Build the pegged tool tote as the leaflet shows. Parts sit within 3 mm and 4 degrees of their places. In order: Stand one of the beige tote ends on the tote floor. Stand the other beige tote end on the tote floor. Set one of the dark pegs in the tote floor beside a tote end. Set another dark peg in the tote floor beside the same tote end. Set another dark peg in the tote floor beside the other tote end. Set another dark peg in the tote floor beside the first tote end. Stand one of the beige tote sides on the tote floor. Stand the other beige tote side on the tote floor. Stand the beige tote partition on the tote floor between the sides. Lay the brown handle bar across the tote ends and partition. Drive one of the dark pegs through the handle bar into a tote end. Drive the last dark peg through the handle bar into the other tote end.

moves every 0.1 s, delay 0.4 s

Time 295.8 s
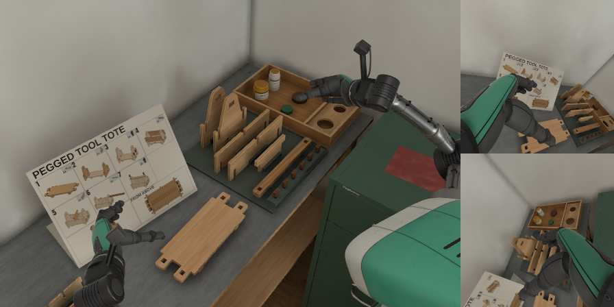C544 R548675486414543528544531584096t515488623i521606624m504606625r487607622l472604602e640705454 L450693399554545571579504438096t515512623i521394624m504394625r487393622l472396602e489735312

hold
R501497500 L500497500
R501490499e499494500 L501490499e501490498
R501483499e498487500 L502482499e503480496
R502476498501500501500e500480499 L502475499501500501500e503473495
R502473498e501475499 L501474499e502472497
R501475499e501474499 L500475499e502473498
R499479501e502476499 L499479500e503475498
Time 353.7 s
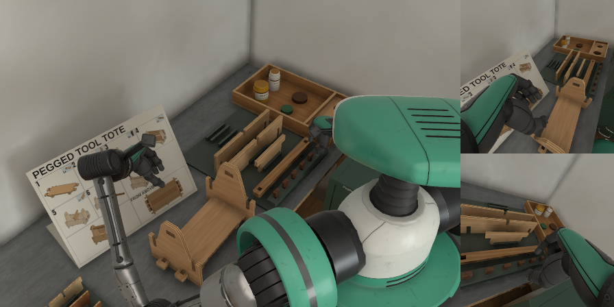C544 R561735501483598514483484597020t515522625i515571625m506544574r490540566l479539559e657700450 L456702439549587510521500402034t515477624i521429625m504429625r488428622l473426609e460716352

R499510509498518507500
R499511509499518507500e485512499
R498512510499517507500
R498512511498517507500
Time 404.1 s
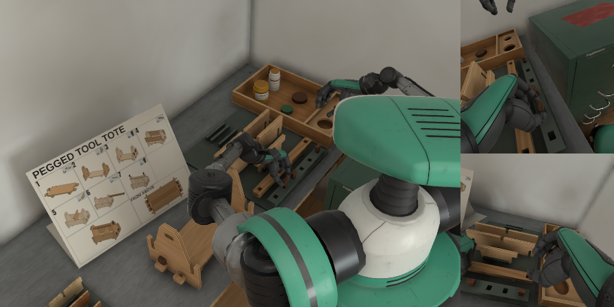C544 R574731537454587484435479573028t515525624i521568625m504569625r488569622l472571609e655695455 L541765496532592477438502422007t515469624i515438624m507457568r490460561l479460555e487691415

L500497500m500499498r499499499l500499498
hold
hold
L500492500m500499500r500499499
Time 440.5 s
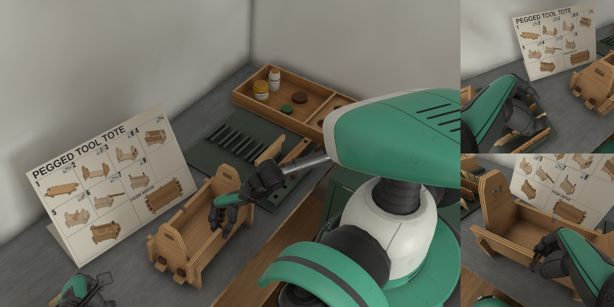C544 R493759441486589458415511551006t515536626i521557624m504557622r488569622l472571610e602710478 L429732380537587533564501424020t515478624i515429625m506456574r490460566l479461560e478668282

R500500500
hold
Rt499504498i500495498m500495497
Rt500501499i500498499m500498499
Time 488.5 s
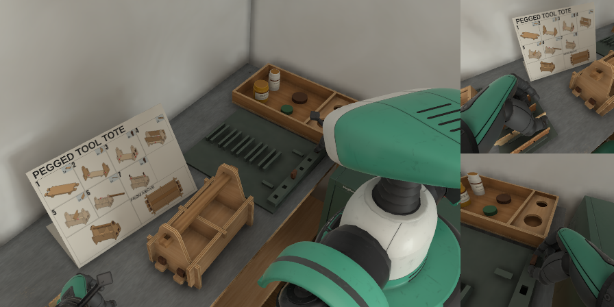C544 R575768534464588530563499578009t515530624i515565626m506543574r490540566l479539560e649702461 L429732380537587533564501424020t515478624i515429625m506456574r490460566l479461560e478668282

R500488500m500500497r500500497
R500484500m500500497r500500497l500500498
R501482500m500500497r500500497l500500498
R500483500
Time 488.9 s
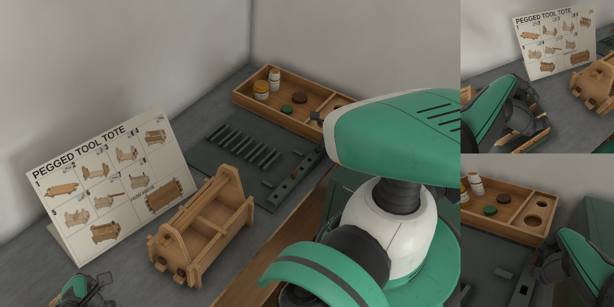C544 R575768534464588530563500578006t515532624i516563625m507543571r490540563l479539557e649702461 L429732380537587533564501424020t515478624i515429625m506456574r490460566l479461560e478668282

R500487500m500500497r500501497l500501498e502493503
R500492500
hold
Rm500501498r499501499l500501499
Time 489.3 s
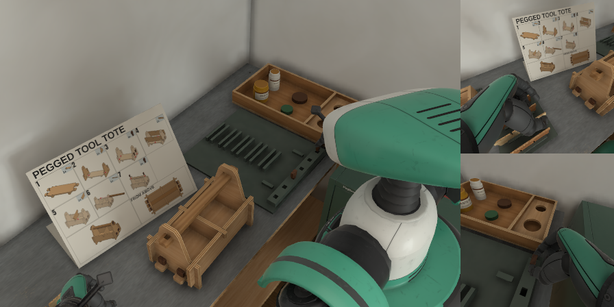C544 R575761534464588530563500578006t515532624i516563625m507543567r490540560l479540554e650699462 L429732380537587533564501424020t515478624i515429625m506456574r490460566l479461560e478668282

hold
hold
Rt503521492m500501499r500502499e498511493
Re497522485
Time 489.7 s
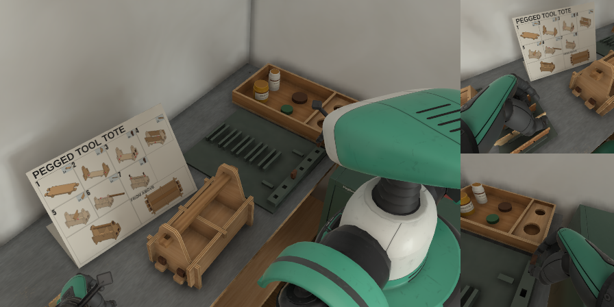C544 R575758534464588530563500578007t515532624i516563625m507544564r490541557l478541552e651697462 L429732380537587533564501424020t515478624i515429625m506456574r490460566l479461560e478668282

R500499500501500500500e495527481
Re494527481
Re493522484
hold
R500499501
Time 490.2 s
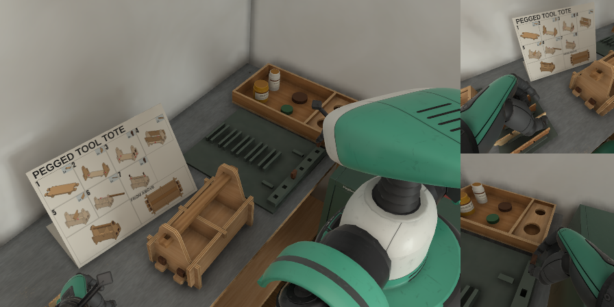C544 R575758534464589529563500578007t515532624i516563625m507545562r490543556l478542551e651702459 L429732380537587533564501424020t515478624i515429625m506456574r490460566l479461560e478668282

R500500501
hold
hold
R493495495500495500500
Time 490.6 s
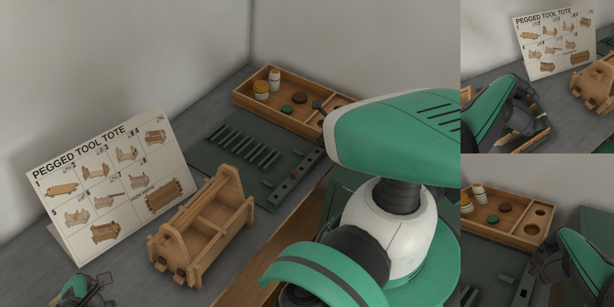C544 R575758534464588530563499578007t516532624i516563625m507545562r490543556l478542551e648710453 L429732380537587533564501424020t515478624i515429625m506456574r490460566l479461560e478668282

R486490489500490500500
R480487485500486500500
R476485482500483500500
R473483481500482500500
R472482480500481500500e503487509
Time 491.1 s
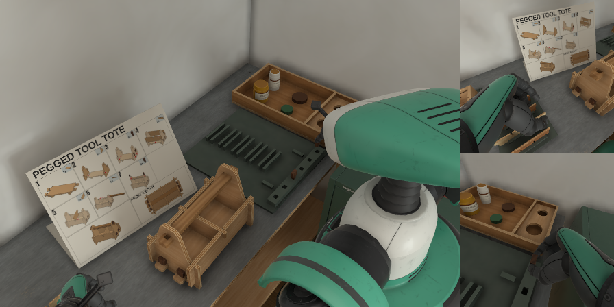C544 R573756532463588528559499581007t516532624i516563625m507545562r490543556l478542551e649710453 L429732380537587533564501424020t515478624i515429625m506456574r490460566l479461560e478668282

R472482481500481500500e503486511
R473482481500481500500e501487512
R473483481500481501500t503520493i503479492e500487512
R472483481499481501500
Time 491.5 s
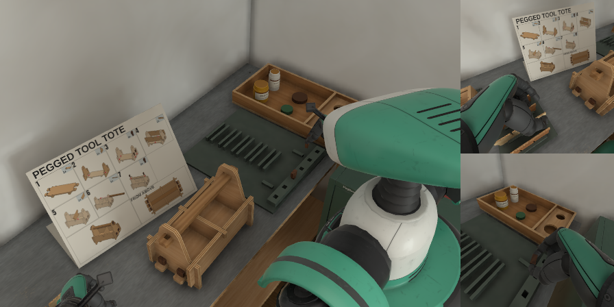C544 R562750524457589518537499593007t516532624i516563625m507545562r490543556l478542551e650707454 L429732380537587533564501424020t515478624i515429625m506456574r490460566l479461560e478668282

R472482481499481500500
R472482481500481500500
R472483480500481501500
R472483480500481501500e491478520
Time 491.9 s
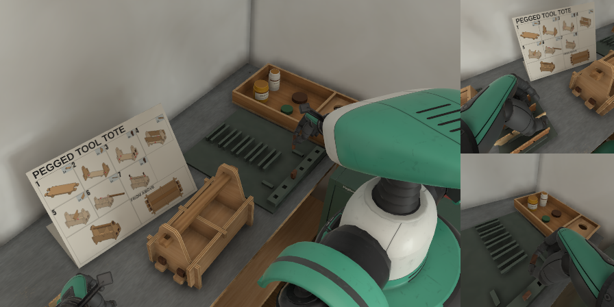C544 R549742516454588506509499600007t516532624i515563625m507545562r490543556l478542551e651701460 L429732380537587533564501424020t515478624i515429625m506456574r490460566l479461560e478668282

R471482481500481500500e488473524
R471482481499481500500e486474523
R472483482499481501500
R472482483500481501500
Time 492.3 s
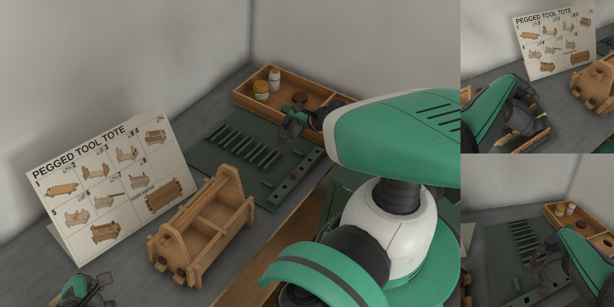C544 R537735507454588492481499598007t516532624i515563625m507545562r490543556l478542551e648695467 L429732380537587533564501424020t515478624i515429625m506456574r490460566l479461560e478668282

R472482482500481500500
R471482481500481500500
R470482481500481501500
R470484481500482501500
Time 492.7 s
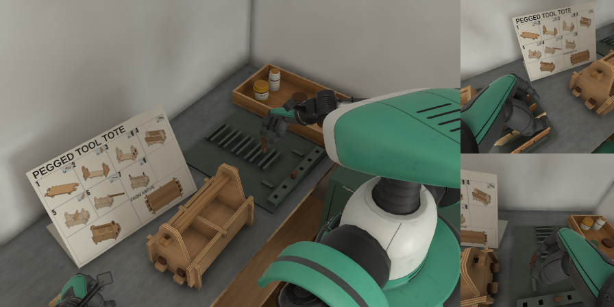C544 R524727498458589479454499589007t516532624i515563625m507545562r490543556l478542551e642684476 L429732380537587533564501424020t515478624i515429625m506456574r490460566l479461560e478668282

R472492480500483501500t501520493
R476501481500486501500
R484510486500492500500
R492514492
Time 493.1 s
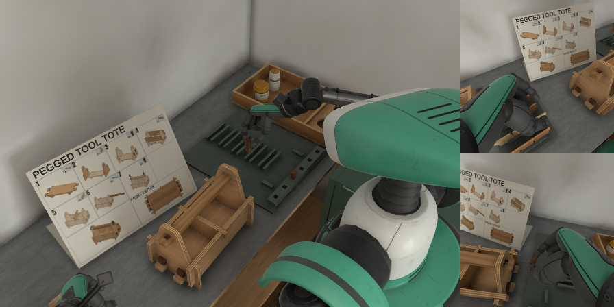C544 R512720490466589468430499572007t517532624i515563625m507545562r490543556l478542551e631694480 L429732380537587533564501424020t515478624i515429625m506456574r490460566l479461560e478668282

R497510496
R500504499500500501500
hold
hold
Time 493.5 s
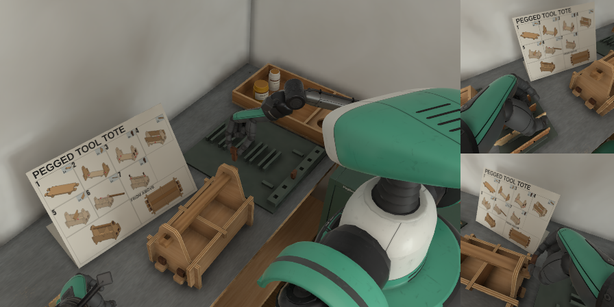C544 R503721482472589463419499559007t516532624i515563625m507545562r490543556l478542551e619701481 L429732380537587533564501424020t515478624i515429625m506456574r490460566l479461560e478668282

R499501498497500502500
R499503497494500504500
R499504496493500504500
R499503496494500504500
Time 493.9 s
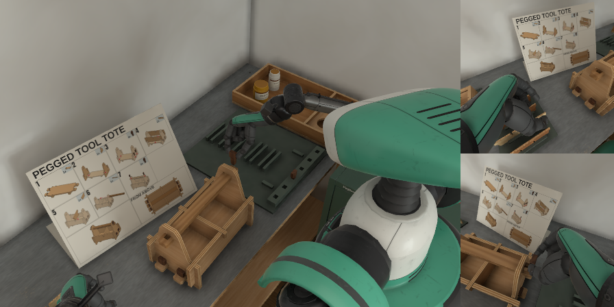C544 R502723482472588463419499559007t516532624i515563625m507545562r490543556l478542551e619702480 L429732380537587533564501424020t515478624i515429625m506456574r490460566l479461560e478668282

R499505496
R498506497500500500500
R498506497502500499500
R499506498502500499500
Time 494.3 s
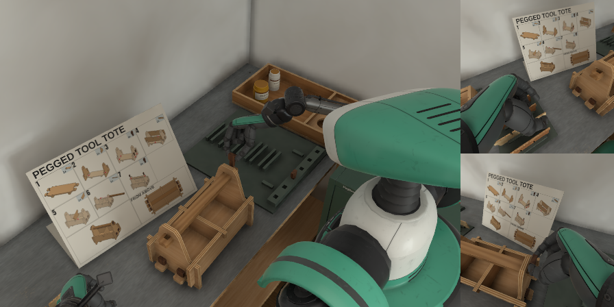C544 R502724480467584456419499559007t516532624i515563625m507545562r490543556l478542551e620703479 L429732380537587533564501424020t515478624i515429625m506456574r490460566l479461560e478668282

R500504499501500499500
hold
hold
hold
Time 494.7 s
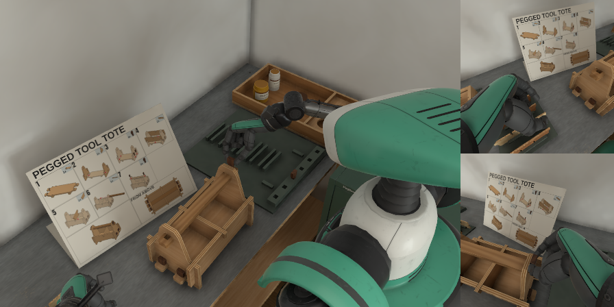C544 R501727479467584456419499559007t516532624i515563625m507545562r490543556l478542551e620705478 L429732380537587533564501424020t515478624i515429625m506456574r490460566l479461560e478668282

R499502499503500498500
R499505498506500496500
R499507498505500496500
R500509499503500498500
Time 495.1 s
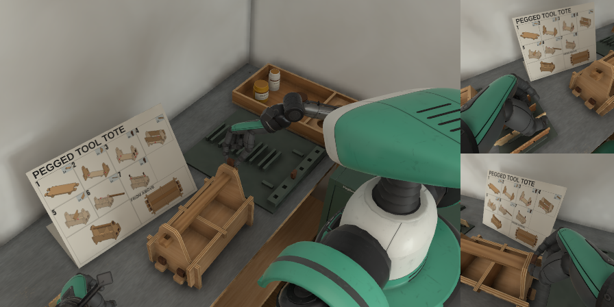C544 R501728479468584456419499559007t516532624i515563625m507545562r490543556l478542551e620705478 L429732380537587533564501424020t515478624i515429625m506456574r490460566l479461560e478668282

R500509499502500499500
R500507499
hold
R500501499
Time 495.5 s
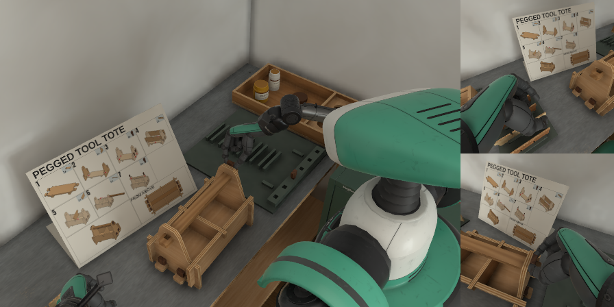C544 R501730479472588462419499559007t516532624i515563625m507545562r490543556l478542551e618705479 L429732380537587533564501424020t515478624i515429625m506456574r490460566l479461560e478668282

hold
hold
hold
hold
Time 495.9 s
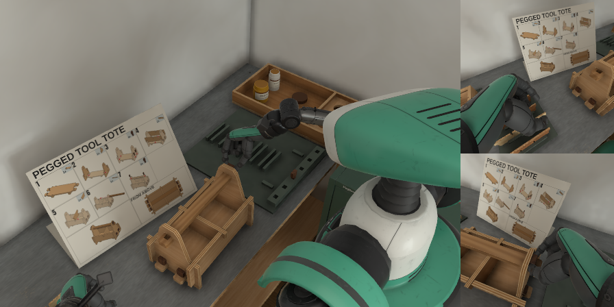C544 R501733479472589463419499559007t516532624i515563625m507545562r490543556l478542551e618706478 L429732380537587533564501424020t515478624i515429625m506456574r490460566l479461560e478668282

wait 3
Rt500510497i502489496
Rt500501500i500499500
Rt500499500i500501500
Rt500499500i500501500
Rt500498500i500502500
Rt501498500i500502500
Rt501492500i500506500m500499504r500498504l500498502
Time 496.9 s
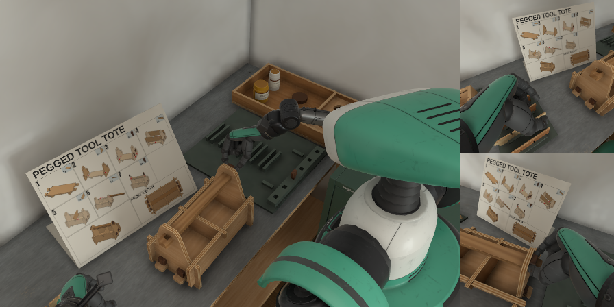C544 R501733478472589463419499559008t515531624i515564625m507545562r490543556l478542551e618706478 L429732380537587533564501424020t515478624i515429625m506456574r490460566l479461560e478668282

Rt500493500i500505500m500498507r500499504l501498503
Ri500503500m500499508r500498507l501498506
Rm499500506
R502496501m499500505r500500503
R503489504m500500502r500500502l500500502
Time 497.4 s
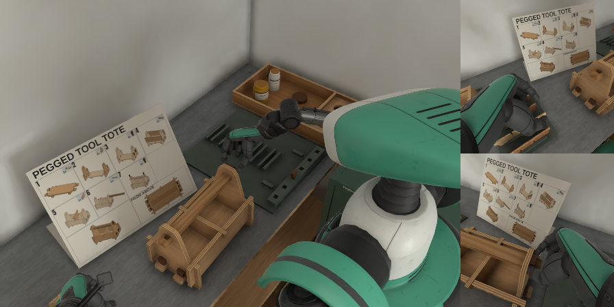C544 R501733478472589463419499559016t515525624i515570625m507544565r490542558l478540552e618706478 L429732380537587533564501424020t515478624i515429625m506456574r490460566l479461560e478668282

R506481508m500500502r500500502l500500502
R509474512
R513477514501496500500r500500501
R517488515503489500500
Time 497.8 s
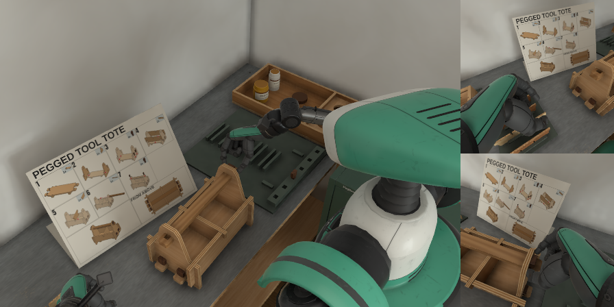C544 R501732479472589463419499559020t515522624i515571625m506543573r490541564l479539558e619706478 L429732380537587533564501424020t515478624i515429625m506456574r490460566l479461560e478668282

R519499514504484500500
R519507512504482500500
R518512510504482501500
R518514509504482501500
